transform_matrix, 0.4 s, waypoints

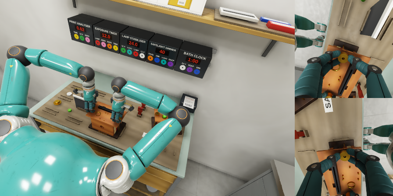R 387 -87 152, 0 -1 -100, -100 6 0, 15, tips 0 -16 145, 12 15 146, -12 17 146. L 388 82 151, 0 0 -100, 97 26 0, 16, tips 0 17 144, 12 -16 145, -12 -16 146. Base. Camera -101 -327 823, 72 15 -68, 32 -94 13
right matrix: -0.063 -0.998 0.001 0.387 -0.998 0.063 -0.008 -0.087 0.007 -0.001 -1.000 0.152; gripper: 0.015; thumb: 0.000 -0.016 0.145; index: 0.012 0.015 0.146; middle: -0.012 0.017 0.146
left matrix: -0.255 0.967 0.002 0.388 0.967 0.255 -0.003 0.082 -0.003 0.001 -1.000 0.151; gripper: 0.016; thumb: 0.000 0.017 0.144; index: 0.012 -0.016 0.145; middle: -0.012 -0.016 0.146
base: 0.000 0.000 0.000

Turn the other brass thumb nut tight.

right matrix: -0.776 -0.630 -0.001 0.386 -0.630 0.776 -0.001 -0.087 0.001 -0.001 -1.000 0.152; gripper: 0.001; thumb: 0.000 -0.006 0.140; index: 0.012 0.007 0.143; middle: -0.012 0.008 0.144
left matrix: 0.561 0.828 -0.001 0.388 0.828 -0.561 -0.004 0.080 -0.003 0.002 -1.000 0.151; gripper: 0.001; thumb: 0.000 0.006 0.140; index: 0.012 -0.009 0.143; middle: -0.012 -0.009 0.143
